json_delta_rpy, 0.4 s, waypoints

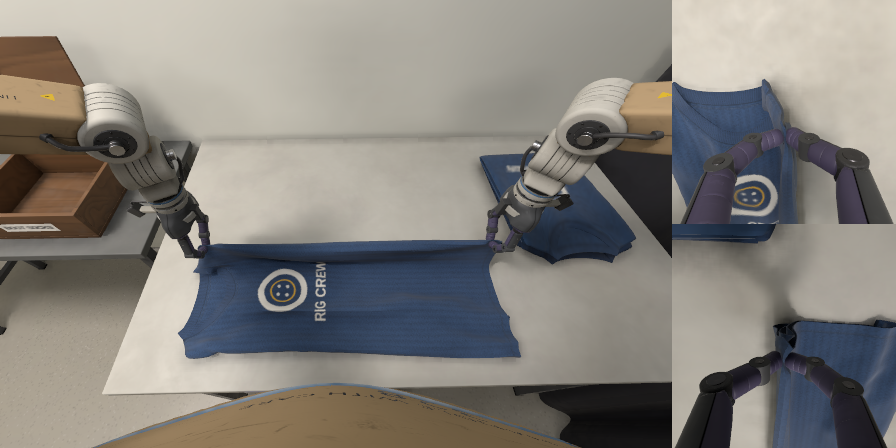R 417 -341 91, 0 0 -100, -100 -1 0, 0, tips 0 -8 144, 0 8 144. L 404 283 91, 0 0 -100, 100 1 0, 0, tips 0 9 144, 0 -8 143. Base. Head 0 54. Camera 92 -1 610, 58 0 -81, 0 -100 0

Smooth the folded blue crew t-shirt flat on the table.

{"right": {"position": {"x": 25.0, "y": 0.2, "z": -22.7}, "rotation": {"roll": -0.1, "pitch": -0.3, "yaw": 0.0}, "thumb": {"thumb_x": 0.0, "thumb_y": 26.4, "thumb_z": -16.8}, "index": {"index_x": 0.0, "index_y": -35.9, "index_z": -24.9}}, "left": {"position": {"x": 24.4, "y": 0.3, "z": -23.5}, "rotation": {"roll": 0.0, "pitch": -0.3, "yaw": 0.0}, "thumb": {"thumb_x": 0.0, "thumb_y": -25.4, "thumb_z": -15.9}, "index": {"index_x": 0.0, "index_y": 33.5, "index_z": -22.7}}, "base": {"forward": 0.0, "left": 0.1, "turn_left": 0.0}}
